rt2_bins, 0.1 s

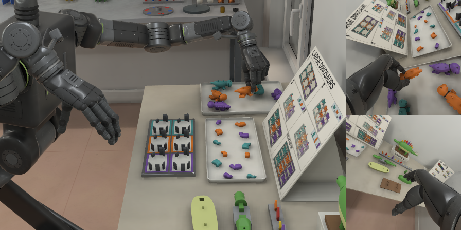R 357 -397 312, 0 0 -100, 100 0 0, 96, tips 15 -12 123, 21 106 124, 4 106 125, -13 107 122, -28 104 102. L 597 387 78, 0 0 -100, -56 83 0, 7, tips 15 -30 125, 16 -59 126, 6 -44 66, -10 -40 59, -21 -40 53. Base. Camera 779 -1266 827, -24 86 -46, 97 25 -4

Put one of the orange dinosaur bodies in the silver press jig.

0 128 128 128 128 128 128 0 128 128 128 128 128 128 128 128 128 128 128 128 128 128 128 119 111 128 128 128 100 255 128 128 128 128 128 128 128 128 127 128 128 128 128 128 128 128 128 128
